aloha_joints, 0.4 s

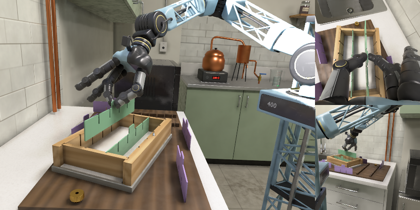R joints 84 61 81 119 121 -31 -111, 698 -156 168, 52 37 -77, 67 -74 9, 0, tips 0 -11 175, 30 108 171, 0 8 177, -30 97 176. Torso joints 562. Camera 865 462 331, -42 -87 -26, -90 42 6
[1.461, 1.072, 1.420, 2.072, 2.109, -0.535, -1.938, 0.00, 0.000, -0.011, 0.175, 0.030, 0.108, 0.171, 0.000, 0.008, 0.177, -0.030, 0.097, 0.176, 0.562]

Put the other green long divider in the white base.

[1.450, 1.060, 1.398, 2.078, 2.092, -0.517, -1.914, 0.00, 0.000, 0.010, 0.163, 0.030, 0.109, 0.170, 0.000, -0.026, 0.157, -0.030, 0.097, 0.176, 0.562]
